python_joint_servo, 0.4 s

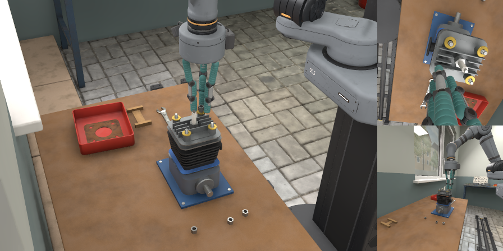R joints 51 -70 21 108 -17 61 -145, 478 -13 199, 0 0 -100, 54 84 0, 21. Torso joints 777. Base. Camera 863 844 852, -30 -74 -61, -92 38 0
arm.servo_j([0.896, -1.229, 0.359, 1.878, -0.289, 1.060, -2.524])
arm.gripper.move(0.021)
torso.move(0.777)
base.move(0.000, 0.000, 0.000)

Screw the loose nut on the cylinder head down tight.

arm.servo_j([0.895, -1.228, 0.359, 1.879, -0.289, 1.059, -2.615])
